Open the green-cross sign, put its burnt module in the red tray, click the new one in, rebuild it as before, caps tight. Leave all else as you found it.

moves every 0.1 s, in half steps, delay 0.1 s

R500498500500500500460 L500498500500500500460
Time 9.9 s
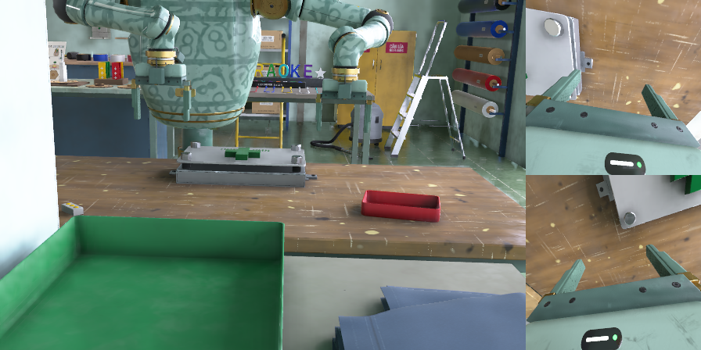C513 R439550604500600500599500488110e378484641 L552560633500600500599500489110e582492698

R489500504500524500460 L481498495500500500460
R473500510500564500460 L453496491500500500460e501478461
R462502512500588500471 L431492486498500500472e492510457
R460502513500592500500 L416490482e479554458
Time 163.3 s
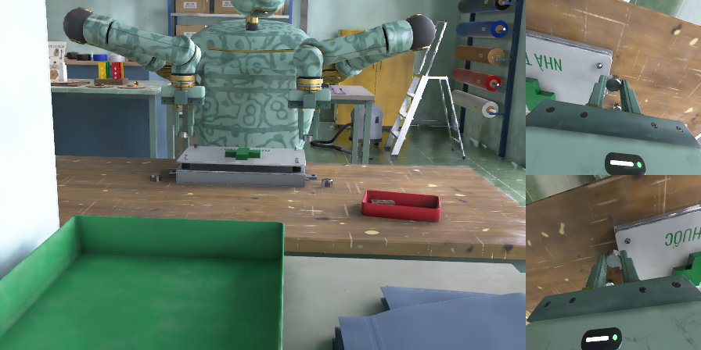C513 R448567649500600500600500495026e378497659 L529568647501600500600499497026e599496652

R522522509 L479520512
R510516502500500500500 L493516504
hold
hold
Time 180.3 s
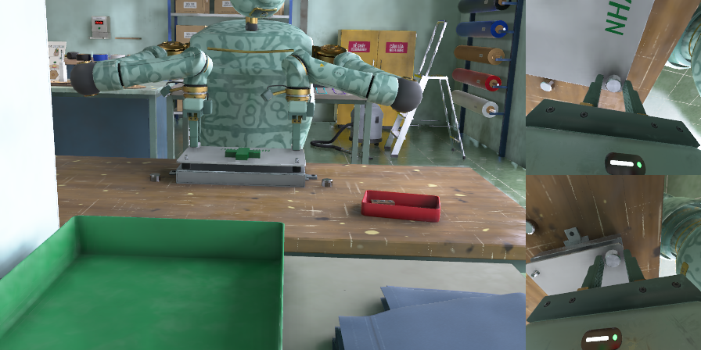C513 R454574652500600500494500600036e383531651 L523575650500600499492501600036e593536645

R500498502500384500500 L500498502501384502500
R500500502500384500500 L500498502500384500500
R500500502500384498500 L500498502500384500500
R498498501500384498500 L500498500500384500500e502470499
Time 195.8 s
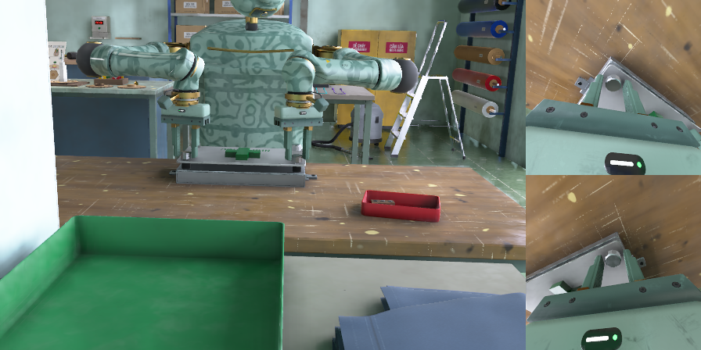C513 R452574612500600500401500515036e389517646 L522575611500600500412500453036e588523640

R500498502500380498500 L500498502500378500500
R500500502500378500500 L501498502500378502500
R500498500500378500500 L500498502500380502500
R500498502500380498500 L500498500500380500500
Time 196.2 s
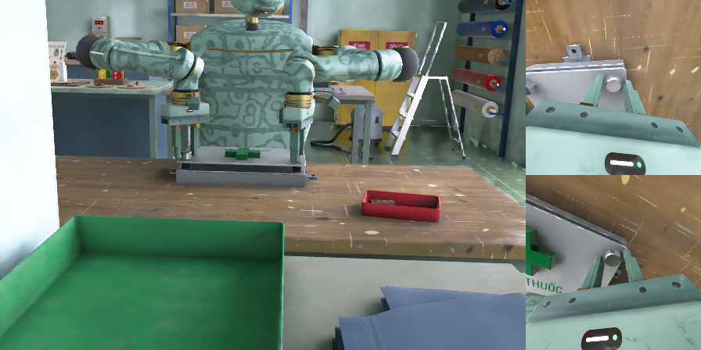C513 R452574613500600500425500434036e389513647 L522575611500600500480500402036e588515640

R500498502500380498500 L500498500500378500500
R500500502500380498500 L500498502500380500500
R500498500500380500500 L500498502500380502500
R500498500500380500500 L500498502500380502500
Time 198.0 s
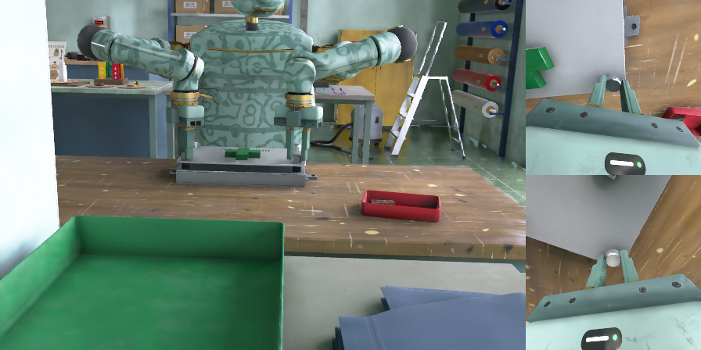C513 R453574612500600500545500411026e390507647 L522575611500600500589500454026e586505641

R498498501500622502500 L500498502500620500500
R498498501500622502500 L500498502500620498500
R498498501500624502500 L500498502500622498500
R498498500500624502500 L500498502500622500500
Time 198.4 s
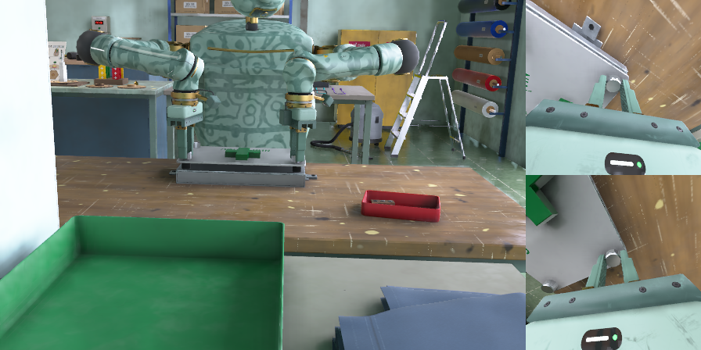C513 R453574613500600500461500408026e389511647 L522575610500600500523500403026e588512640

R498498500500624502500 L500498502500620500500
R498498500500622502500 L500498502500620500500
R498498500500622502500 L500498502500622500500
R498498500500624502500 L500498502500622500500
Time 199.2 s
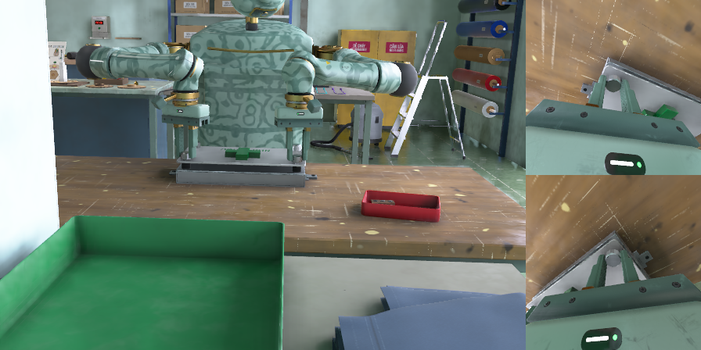C513 R453574613501600500416501555026e388520647 L522575610500600500400500495026e588527640

R498498500500622502500 L501498502498620500500
R498498500500622502500e504534499 L501498502498620500500
R498498500500624502500 L502498500499622498500
R498498500500624502500 L502498500499622498500e487538501
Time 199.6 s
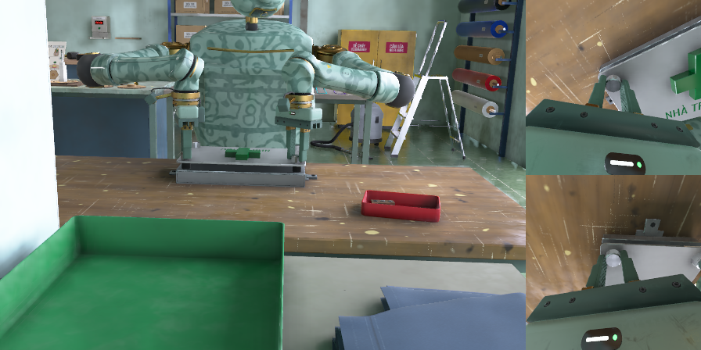C513 R453574613500600500488500599026e389526646 L522575611499600500432500573026e587534640

R498498501500624502500 L502498500499620498500
R498498501500624502500 L502498500499620498500
R498498501500614500500 L502498500499614498500
R498498501500574500500 L502498499498572500500
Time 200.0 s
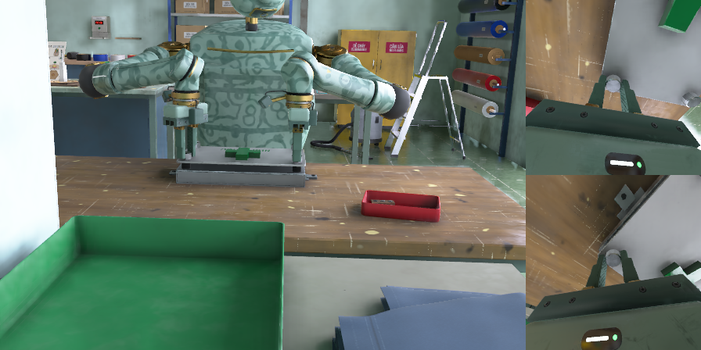C513 R453574613500600500569500572026e390532646 L522575611500600500513500599026e584541641

R498498501500530500510 L502498499498528500510
hold
hold
hold
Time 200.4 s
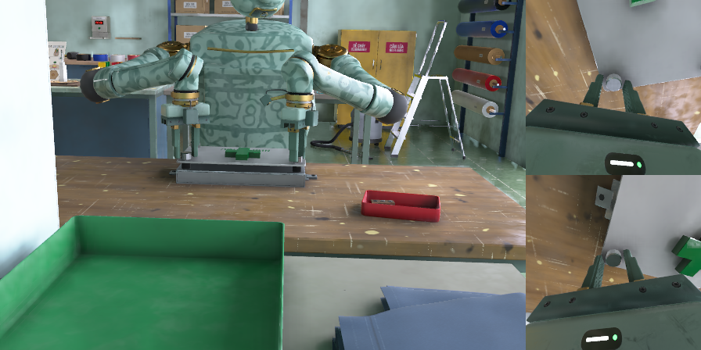C513 R452574613500600500589500546036e390535647 L522575610500600500544500590036e583544641

R500498500500492500500 L500498502500492500500
R500498502500452500500 L500498502500452500500e502490499
R500498502500408500500 L500498502500408500500
R500498502500384500500 L500498502500384502500
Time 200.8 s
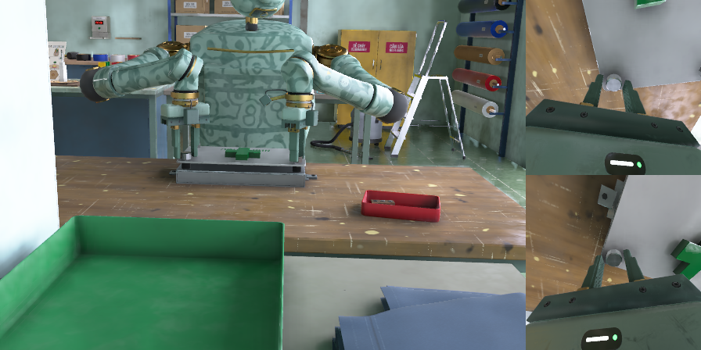C513 R452574613500600500582500558036e390534647 L522575611500600500531500595036e583543641

R502498500500380500500 L500498502500378502500
R502498500500380498500 L500498502500380502500
R500498502500380498500 L500498500500380500500e509468498
R498498501500378498500 L500498502500378502500
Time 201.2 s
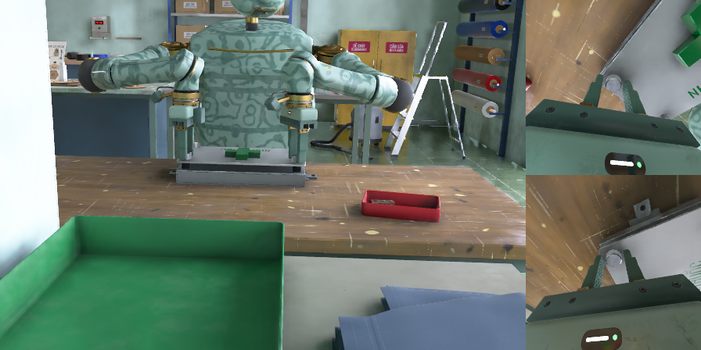C513 R452574613500600500511500599036e389527646 L522575611500600500449500586036e586535640

R500498502500378500500 L500498502500378502500
R500498500500378500500 L501498502500378502500
R500498500500380498500 L501498502500380500500
R500498500500380498500 L500498502500380500500
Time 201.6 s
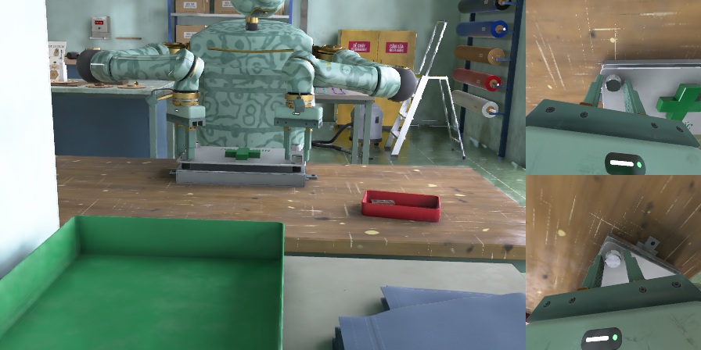C513 R452574613500600500430499572036e389521646 L522575611500600500401500516036e588528640

R500498502499380498500 L498498501500380500500
R500498502499378498500 L500500502500378502500
R500498502500380500500 L500498502500380502500
R500500502500380500500 L500498500500380502500
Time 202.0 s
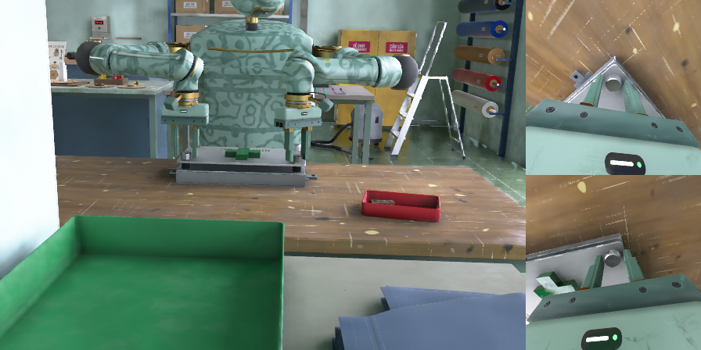C513 R452574613500600500400500493036e388516647 L522575611500600500424500435036e588521640

R500500500500380498500 L500498500500380500500
R500498500500378498500 L500498502500380500500
R500498502500378500500 L500498502500380500500
R500498502500378500500 L501498502500378502500
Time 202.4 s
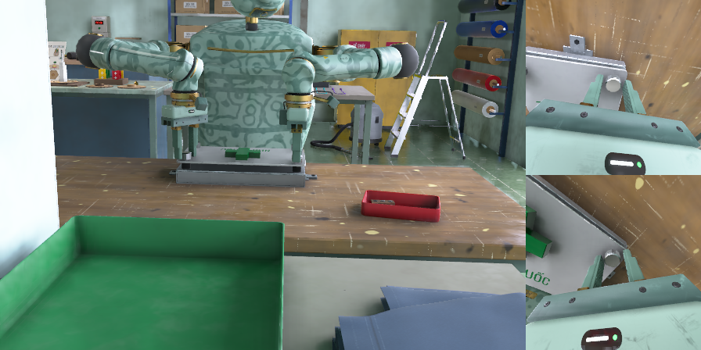C513 R452574612500600500441500419036e389512647 L522575610500600499501499400036e588513640

R500498500500380498500 L501498502500378502500
R500498500500380498500 L500498502500378500500
R500498502500380498500 L500500502500380500500
R500498502500378500500 L500498502500380500500
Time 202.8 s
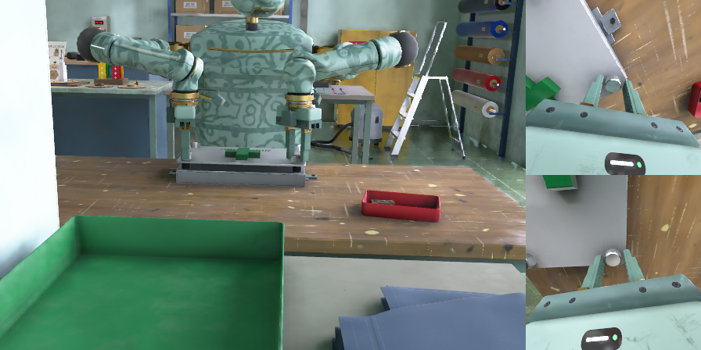C513 R452574612500600500524500403036e390508647 L522575611500600500577500437036e586506641

R501498502500386500500 L500498502500388502500
R500498500500426500500 L500498500500426502500
R500500502500472500464 L500500500500470500464
R500500500500496500500
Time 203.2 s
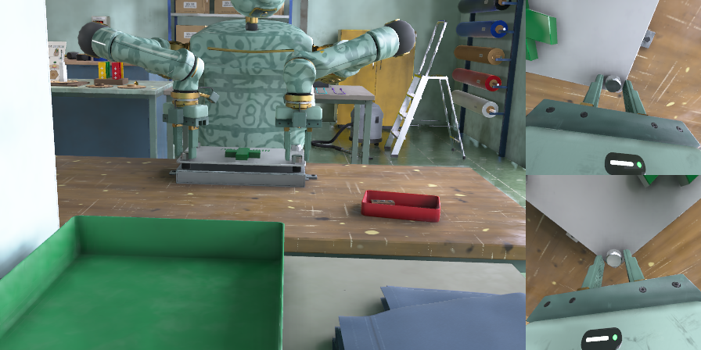C513 R452574613500600500583500445036e390505647 L522575611500600500600500505036e585500641

hold
L501498502500502500500
hold
hold
R497500503500550500500 L500498502500550500500
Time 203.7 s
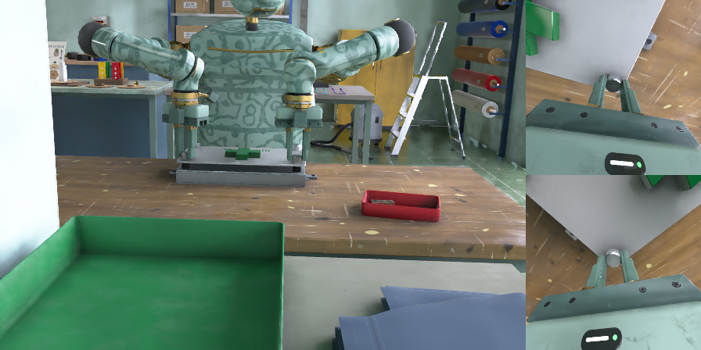C513 R453574612500600500585500447026e390505647 L522575610500600500600500508026e584500641

R497500503500598500500 L500498502500598500500
R497500503500622502500 L500498502500620500500
R500500502500624502500 L500498502500622500500
R500500502500622500500 L500498502500620500500
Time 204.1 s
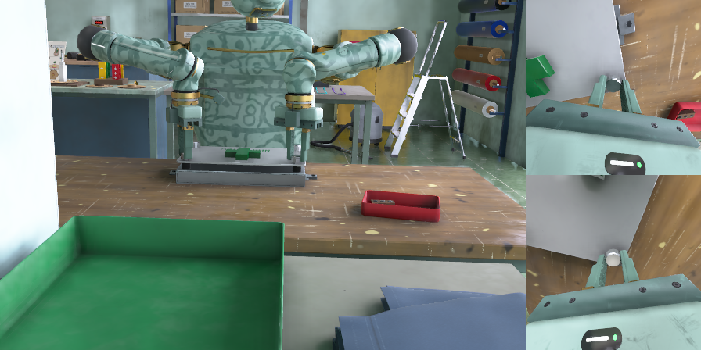C513 R452574612500600500534500406026e390507647 L522575611500600500583500445026e586505641

R500500502500620500500 L500498502500620500500
R500500502500622500500 L500498502500622500500
R500500500500622500500 L500498502500622500500
R500500500500622502500 L500498502500620500500
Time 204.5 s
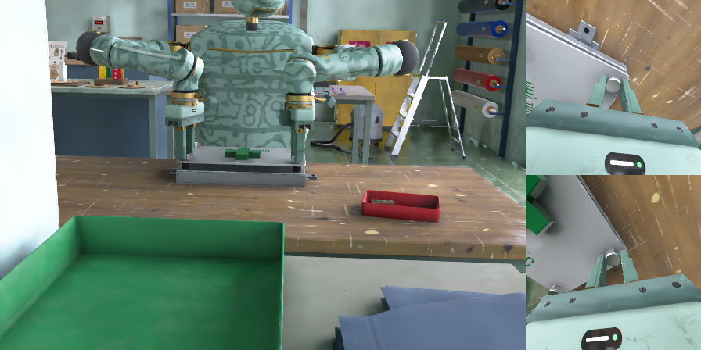C513 R452574613500600500450500413026e389511647 L522575610500600500511500401026e588512640

R500500500500622502500 L500498502500620500500
R498500500500622500500 L500498502500622500500
R498500500500622500500 L500498502500622500500
R498500500500622502500 L500498502498622500500
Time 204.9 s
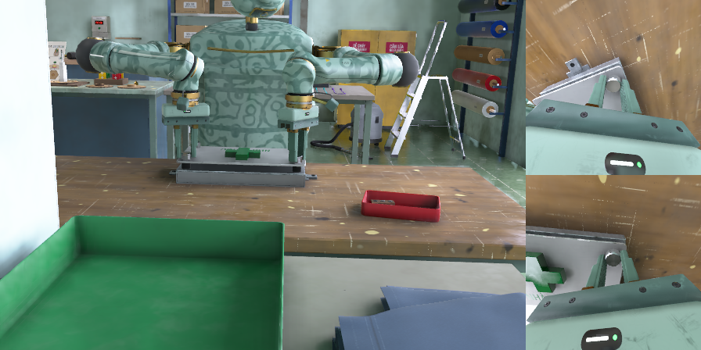C513 R453574613500600500401500483026e388515647 L522575610500600500431500427026e588520640

R498500500500620502500 L500498502499620498500
R498500500500622502500 L500498502499622498500
R496500499500622502500 L500498502500622498500
R496500499500622502500 L501498502500622498500
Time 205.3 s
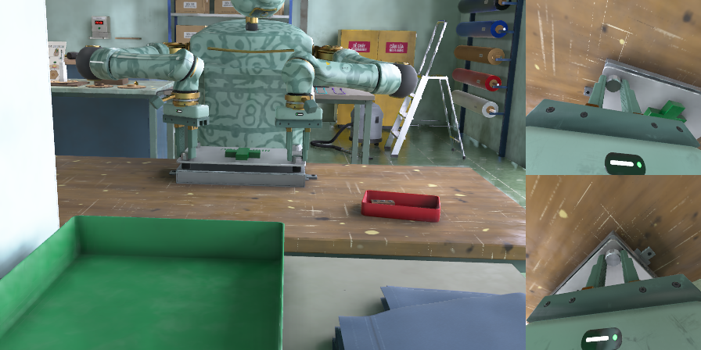C513 R453574613501600500423501564026e388520647 L522575610500600500400500506026e588526640

R496500499500622502500 L501498502500620498500
R496500499501622502500 L501498502500620498500
R496500499501620502500 L502498500500620498500e491540502
R496500499501622502500 L502498500499622498500
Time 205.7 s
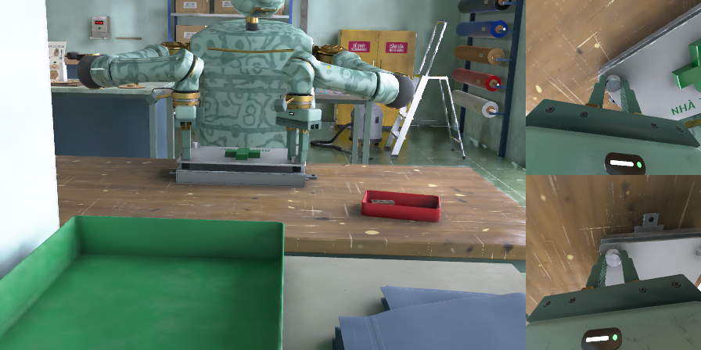C513 R453574613501600500500500600026e389526647 L522575611500600500440500580026e587533640

R496498501501622502500 L502498500499622498500
R496498501500622502500 L502498500499622498500
R498498501500614502500e508536502 L502496500498614500500
R498498501500574502500 L502496499498572500500
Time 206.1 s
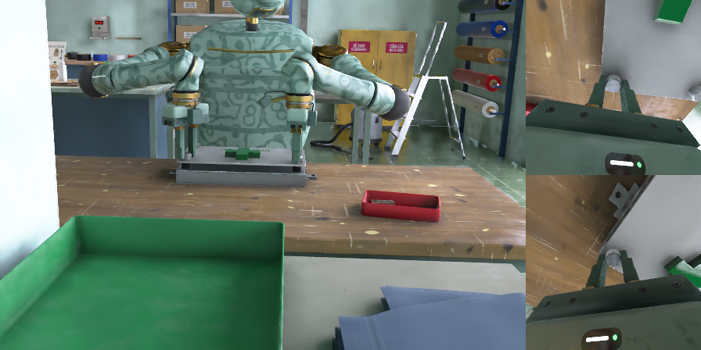C513 R453574612500600500576500565026e390532647 L522576611500600501523500597026e584541641

R498498501500530500510 L502496499498528500510
hold
hold
hold
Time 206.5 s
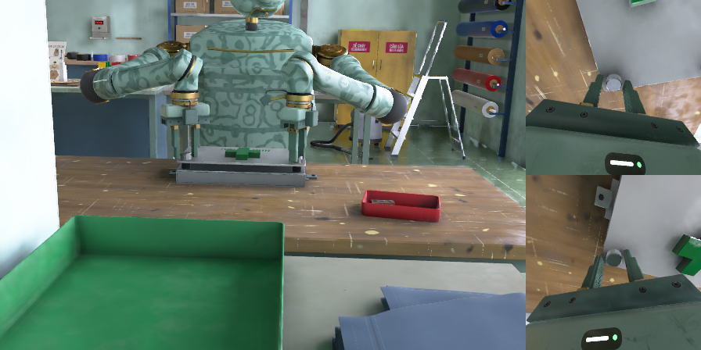C513 R452574613501600500589500546036e390535647 L522575611500600500544500590036e583544641

R500500502500490500500 L500500502500492500500
R500500502500452500500 L500500502500454500500
R500498502500412500500 L500500502500410500500e509478498
R502498500500388500500 L500498502500388500500
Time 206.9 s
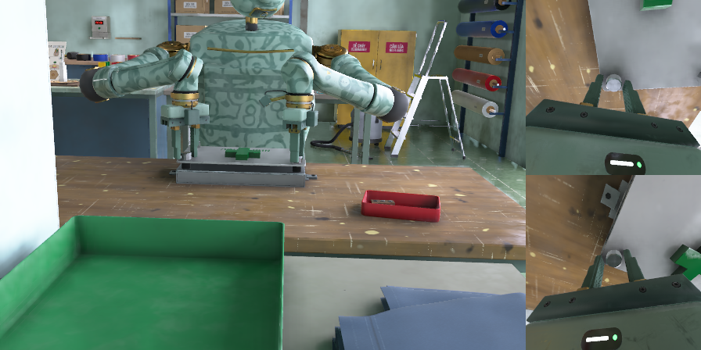C513 R452574613500600500577500564036e390534647 L522575611500600500523500597036e584543641

R502498500500384500500 L500498502500384502500
R500498502500384500500 L500498502500384502500
R500498502500384500500 L502498500500384502500
R500498502500384500500 L500498502500384500500
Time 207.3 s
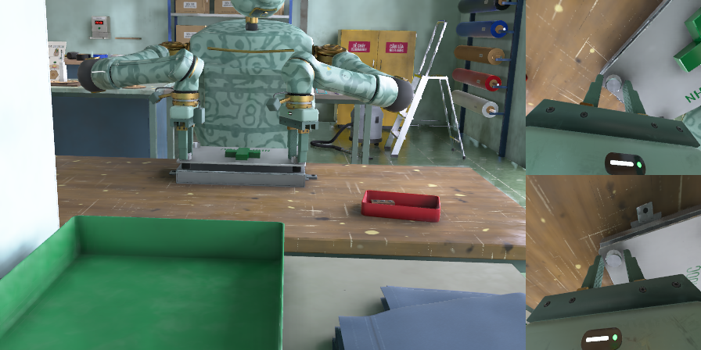C513 R452574613500600500504500600036e389528647 L522575611500600500444500583036e586536640

R500498502500384498500 L500498502500384500500
R500498502500384498500 L500498502500384500500e504472499
R500500502500384500500 L500498502500384502500
R500500500500384500500 L500498502500384502500
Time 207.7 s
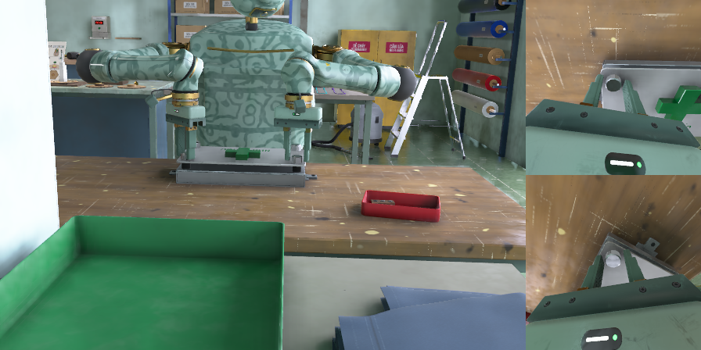C513 R452574613500600500429500570036e388522647 L522575611500600500401500513036e587528640

R500498500500384500500 L500498502500384500500
R500498502500384498500 L500498500500384500500
R500498502500384498500 L500500500500384500500
R500498502500382500500 L501500502500382502500
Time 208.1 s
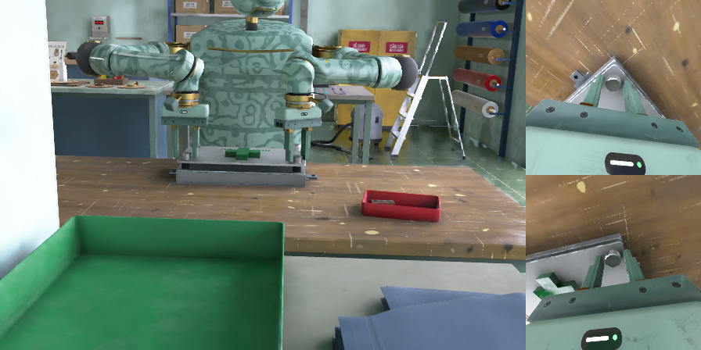C513 R452574613500600500400500494036e389517647 L522575610500600500424500435036e588522640

R500498500500384500500 L500498502500384502500
R500498502500384498500 L500498502500384500500
R500498500500384498500 L500498502500384500500
R500500502500384500500 L500498502500384500500
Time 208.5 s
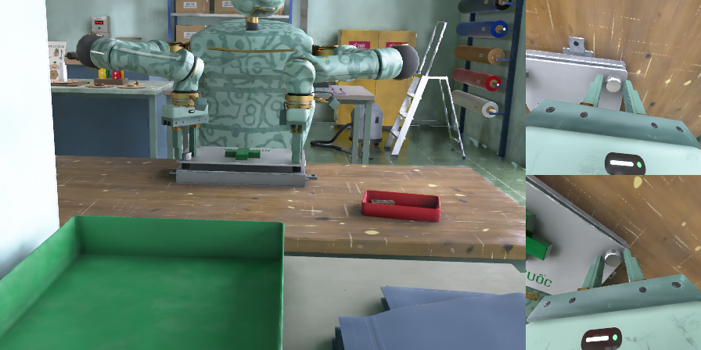C513 R452574613500600500438500422036e389513647 L522575611500600500497500400036e588515640

R500498502500392500500 L501498502500392500500
R500498502500430500500 L502498500500430500500
R500498500500472498464 L500498500500472500464
hold
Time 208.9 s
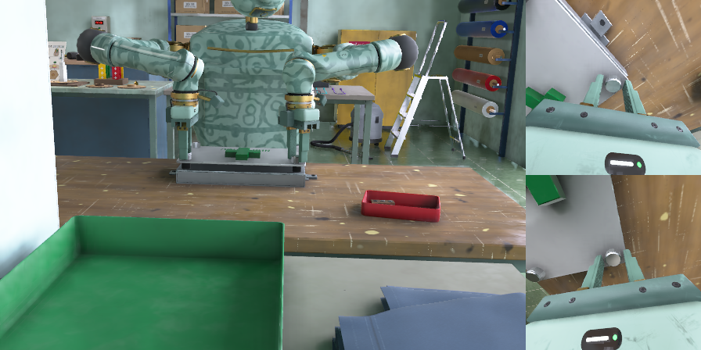C513 R452574613500600500495500400036e389509647 L522575611500600500556499417036e587509640

hold
hold
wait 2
R500500500500548500500 L500500502500548500500
R500500500500594502500 L500500502500594500500
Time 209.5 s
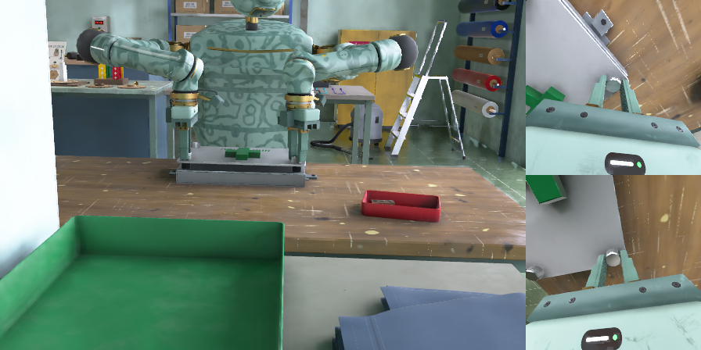C513 R452574613500600500496500400026e389509647 L522575610500600500556500417026e587509640

R500500500500616502500 L500500502500616500500
R500500500500618502500 L500498502500618500500
R500500500500618502500 L500498502500620500500
R500500498498618501500 L500498502500618500500
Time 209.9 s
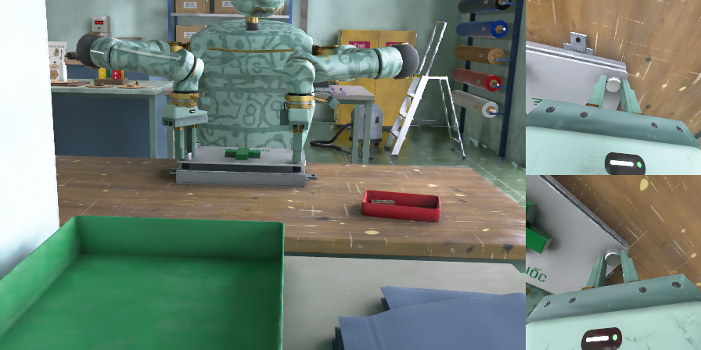C513 R452574613500600501430500429026e389513647 L522575610500600499486499401026e588515640

R499500498498620501500 L500498502500618500500
R499500498498620501500 L500498502500618498500
R499500498498620501500 L500498502500618498500
R499500498500620502500 L500498502500618498500
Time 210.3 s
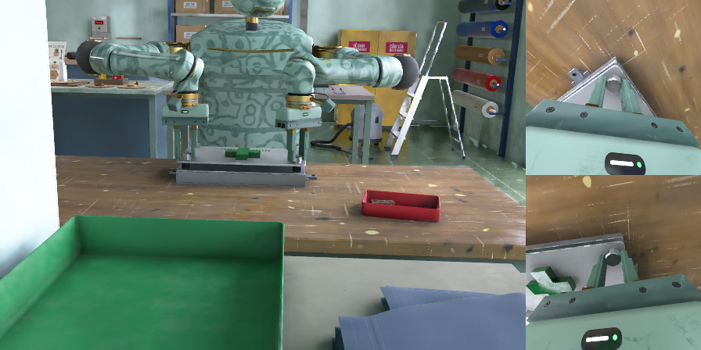C513 R453574613501600501400501505026e388517647 L522575610500600500416499445026e588522640

R497500497499620504500 L500498502500618498500
R497500497499618504500 L500498502500618498500
R497500497500620502500 L501498502500618498500
R496500499500618502500 L501498502500618498500
